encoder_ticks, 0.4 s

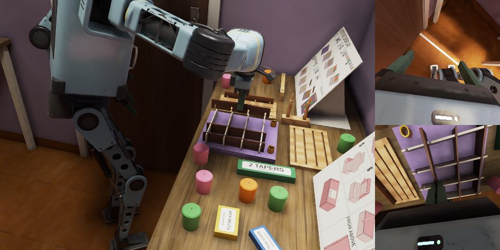R joints 86 70 -90 114 -103 77 83, 392 -362 906, 1 1 -100, -61 -79 -1, 3. L joints -36 8 -10 109 0 -25 3, 137 195 638, 52 -16 -84, -18 -98 7, 110. Torso joints 491. Base. Camera -141 -1168 1447, 32 77 -55, 93 -37 3
3023,2845,1025,3345,879,2919,2992,3,1636,2140,1929,3286,2043,1759,2082,110,491,0,0,2048

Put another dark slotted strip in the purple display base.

3016,2849,1022,3344,874,2911,2988,0,1636,2139,1929,3286,2043,1759,2082,110,491,0,0,2048
